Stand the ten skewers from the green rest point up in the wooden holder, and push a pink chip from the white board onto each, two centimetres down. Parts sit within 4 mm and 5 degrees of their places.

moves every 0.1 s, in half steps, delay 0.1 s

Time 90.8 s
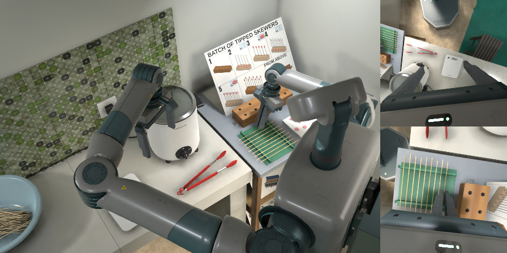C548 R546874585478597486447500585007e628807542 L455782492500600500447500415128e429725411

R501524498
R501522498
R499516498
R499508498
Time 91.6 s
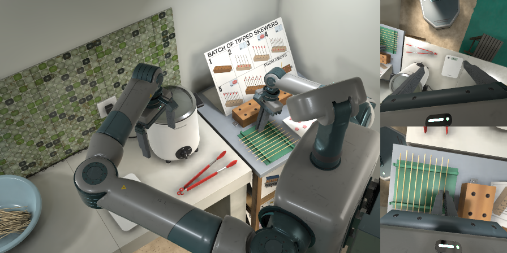C548 R546879585478597486447500585005e627809541 L455782492500600500447500415128e429725411

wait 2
R501490498
R502482499502498499500
R508466508509496495500
R515450519516492489500
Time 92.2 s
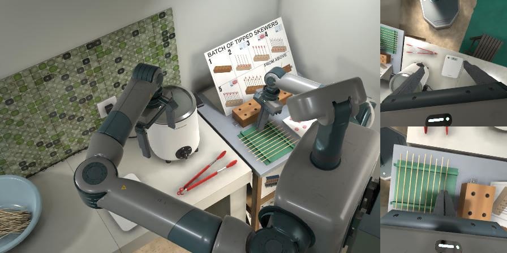C548 R546878585478597486446500584001e627808541 L455782492500600500447500415128e429725411

R528434534530486479500
R540422547540482470500
R550416561551476461500
R557412571558472455500
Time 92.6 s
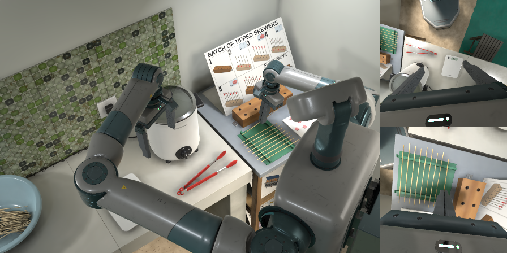C548 R550869590489599500440494580001e630801545 L455782492500600500447500415128e429725411

R560412577564470453500
R561412579566470453500
R561414579566470453500
R561418579565470451500
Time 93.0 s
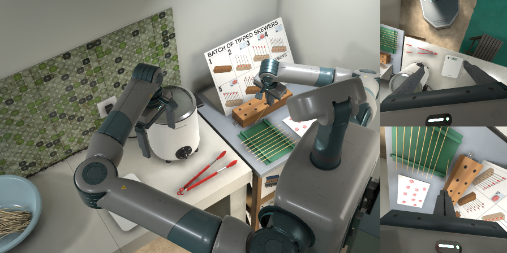C548 R560854603512592536425485564001e633789552 L455782492500600500447500415128e429725411

R561426579565472451500
R560436577565472451500
R556452574564474453500
R550468569561474456500
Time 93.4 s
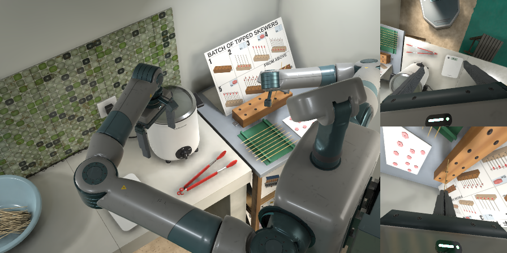C548 R571841618526565571411488544001e635781555 L455782492500600500447500415128e429725411

R541486557553478465500e504510493
R531500543540484472500e500518492
R519506524526490482500
R509510512
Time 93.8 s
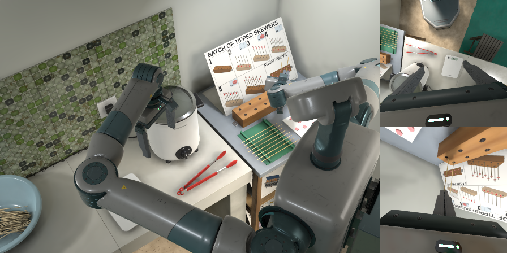C548 R578838629527533591404498529001e637781554 L455782492500600500447500415128e429725411

R505506503505498496500
hold
hold
hold
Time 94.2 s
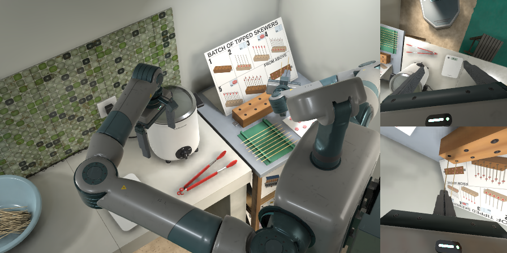C548 R579840631526526593404500526001e637783553 L455782492500600500447500415128e429725411

R501502498
R501508498
R501514498
R501520498
R499528498
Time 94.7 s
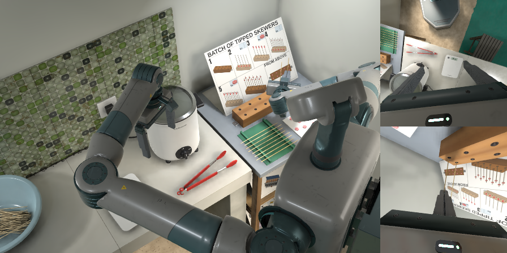C548 R579841631526526593404500527001e636785553 L455782492500600500447500415128e429725411

R499534498
R501542498
R501540498
R501530498
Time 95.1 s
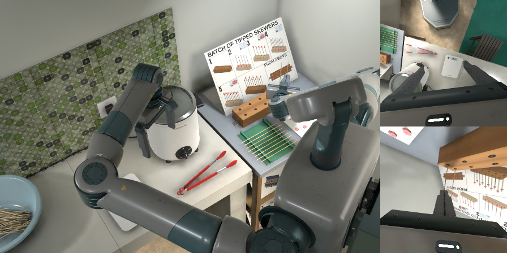C548 R579847631526526593404500527002e635789551 L455782492500600500447500415128e429725411

R501520496
R501508498
hold
hold
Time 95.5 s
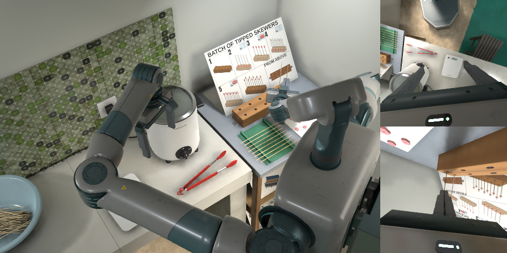C548 R579852631526526593404500527002e634792550 L455782492500600500447500415128e429725411

hold
R501498498502500499510
R501496498502500499507
hold
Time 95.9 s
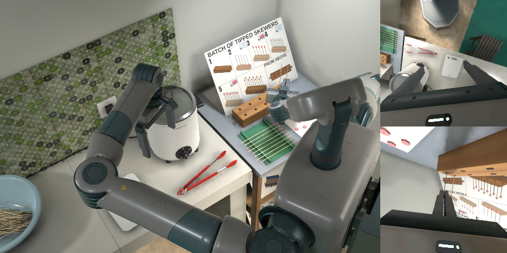C548 R579852631526526593404500527012e634793549 L455782492500600500447500415128e429725411

hold
hold
hold
hold
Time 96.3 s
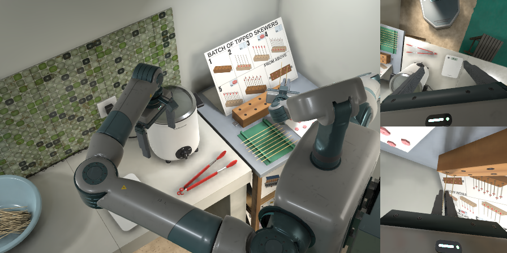C548 R579852631526526593404500527007e634793549 L455782492500600500447500415128e429725411

R499496490
R497494482498500501500
R489494468495502504500
R484496457488504509500e497498503
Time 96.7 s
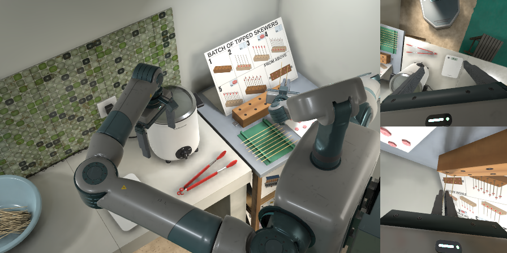C548 R579852630526526593404500527007e634793549 L455782492500600500447500415128e429725411

R474504443478510518500e492502502
R467510434468516525500e490504503
R460522428455520533500e485510500
R455530425447524540500e485512500
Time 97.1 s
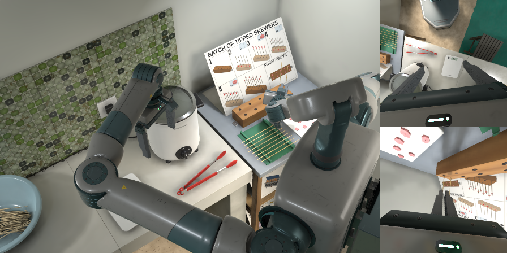C548 R575853621527539588405495532007e634792550 L455782492500600500447500415128e429725411

R450534424441526543500e485512500
R450534424438528546500
R448536423438528546500
R450536423436528547500
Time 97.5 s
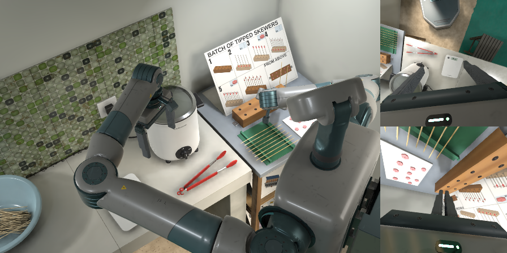C548 R567859609525571565414486549007e632794549 L455782492500600500447500415128e429725411

R450536423436528547500
R450536424438528546500
R450536424438528546500
R451534426440526546500
